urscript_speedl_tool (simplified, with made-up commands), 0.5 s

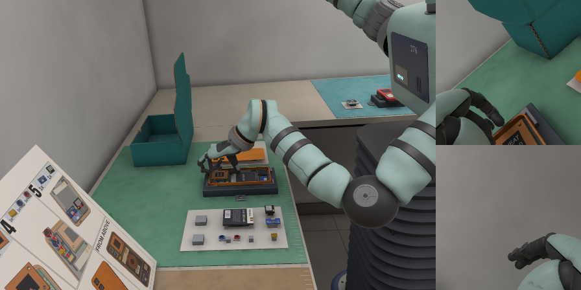R 82 32 891, -43 52 -74, -90 -17 40, 81, tips 13 -10 103, 18 89 104, 3 90 105. L -32 453 786, -5 99 15, 100 6 -5, 31, tips 12 -10 91, 13 -70 91, 5 -38 54. Camera 480, -3 42 90, 100 8 0

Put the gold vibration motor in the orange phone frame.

right: speedl(in_tool([0.000, 0.000, 0.000, 0.00, 0.00, 0.00]), a=5)
right: rq_move(0)
right: set_thumb([0.000, 0.000, 0.000])
right: set_index([0.000, 0.000, 0.000])
right: set_middle([0.000, 0.000, 0.000])
left: speedl(in_tool([0.005, -0.002, -0.034, 0.00, 0.00, 0.00]), a=5)
left: rq_move(161)
left: set_thumb([0.002, 0.001, 0.000])
left: set_index([0.001, 0.003, 0.000])
left: set_middle([0.000, 0.002, 0.011])
